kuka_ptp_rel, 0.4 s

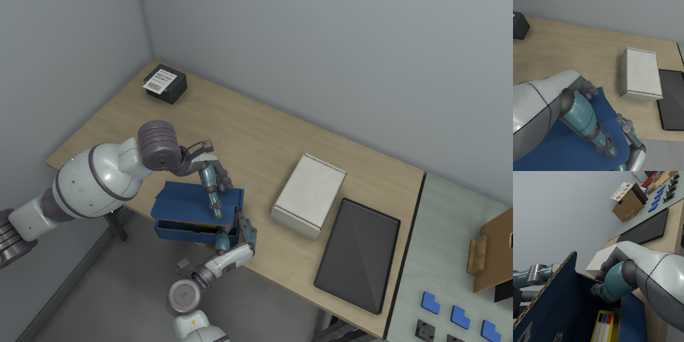R joints 20 25 -47 110 -57 -65 164, 649 -69 124, 90 40 -15, 41 -91 1, 0, tips 23 46 152, 29 63 155, 6 64 153. L joints 47 22 -35 107 41 -94 81, 656 -14 188, -23 -61 -76, -83 -28 48, 119, tips 24 15 152, 29 -127 154, 6 -126 154. Torso joints 544. Base. Camera 284 -232 987, 52 18 -84, 45 -89 8

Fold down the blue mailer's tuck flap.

R: PTP_REL {A1 -0.05, A2 0.02, A3 -0.01, A4 0.09, A5 -0.05, A6 -0.03, A7 0.00}
R: GRIP(0.3)
L: PTP_REL {A1 -0.10, A2 0.08, A3 -0.19, A4 0.34, A5 -0.44, A6 0.09, A7 0.08}
L: GRIP(104.4)
L: SET_thumb({thumb_x -1.3, thumb_y -3.2, thumb_z 0.2})
